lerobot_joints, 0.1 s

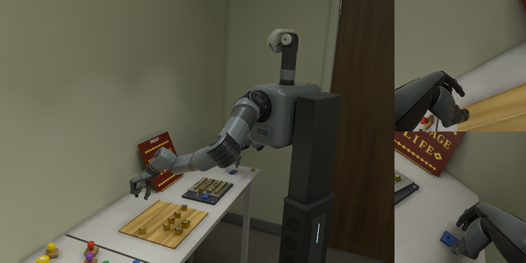R joints 33 63 -76 103 13 -35 71, 535 -208 858, 0 0 -100, 97 25 0, 37, tips 17 20 124, 26 73 125, 6 73 124, -13 40 67. L joints -44 63 5 118 14 -45 73, 366 530 934, 3 1 -100, -79 -61 -3, 16, tips 16 -24 123, 25 -68 125, 6 -44 75, -13 -40 66. Torso joints 789. Base. Camera -854 1256 1613, 73 -62 -27, -64 -77 2
{"right_j1.pos": 32.9, "right_j2.pos": 62.9, "right_j3.pos": -75.9, "right_j4.pos": 102.6, "right_j5.pos": 12.9, "right_j6.pos": -35.4, "right_j7.pos": 71.0, "right_grip.pos": 38, "right_thumb_x.pos": 16.6, "right_thumb_y.pos": 20.0, "right_thumb_z.pos": 123.9, "right_index_x.pos": 25.9, "right_index_y.pos": 72.8, "right_index_z.pos": 124.6, "right_middle_x.pos": 5.6, "right_middle_y.pos": 73.1, "right_middle_z.pos": 124.5, "right_ring_x.pos": -13.1, "right_ring_y.pos": 40.0, "right_ring_z.pos": 66.8, "left_j1.pos": -44.0, "left_j2.pos": 62.7, "left_j3.pos": 4.7, "left_j4.pos": 118.1, "left_j5.pos": 14.2, "left_j6.pos": -45.4, "left_j7.pos": 72.7, "left_grip.pos": 17, "left_thumb_x.pos": 16.4, "left_thumb_y.pos": -23.7, "left_thumb_z.pos": 123.3, "left_index_x.pos": 25.5, "left_index_y.pos": -68.5, "left_index_z.pos": 124.9, "left_middle_x.pos": 5.6, "left_middle_y.pos": -43.7, "left_middle_z.pos": 74.7, "left_ring_x.pos": -13.1, "left_ring_y.pos": -40.2, "left_ring_z.pos": 66.5, "t1.pos": 788.9, "forward.pos": 0.0, "left.pos": 0.0, "turn_left.pos": 0.0}

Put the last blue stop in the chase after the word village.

{"right_j1.pos": 32.7, "right_j2.pos": 62.4, "right_j3.pos": -76.0, "right_j4.pos": 102.1, "right_j5.pos": 12.9, "right_j6.pos": -35.6, "right_j7.pos": 71.1, "right_grip.pos": 38, "right_thumb_x.pos": 16.7, "right_thumb_y.pos": 20.1, "right_thumb_z.pos": 123.9, "right_index_x.pos": 25.6, "right_index_y.pos": 73.6, "right_index_z.pos": 125.1, "right_middle_x.pos": 5.6, "right_middle_y.pos": 72.7, "right_middle_z.pos": 124.4, "right_ring_x.pos": -13.3, "right_ring_y.pos": 40.2, "right_ring_z.pos": 66.5, "left_j1.pos": -43.9, "left_j2.pos": 62.7, "left_j3.pos": 4.6, "left_j4.pos": 118.1, "left_j5.pos": 14.2, "left_j6.pos": -45.4, "left_j7.pos": 72.7, "left_grip.pos": 17, "left_thumb_x.pos": 16.4, "left_thumb_y.pos": -23.8, "left_thumb_z.pos": 123.3, "left_index_x.pos": 25.3, "left_index_y.pos": -68.6, "left_index_z.pos": 124.9, "left_middle_x.pos": 5.6, "left_middle_y.pos": -43.6, "left_middle_z.pos": 74.3, "left_ring_x.pos": -13.2, "left_ring_y.pos": -40.5, "left_ring_z.pos": 66.3, "t1.pos": 788.8, "forward.pos": 0.0, "left.pos": 0.0, "turn_left.pos": 0.0}
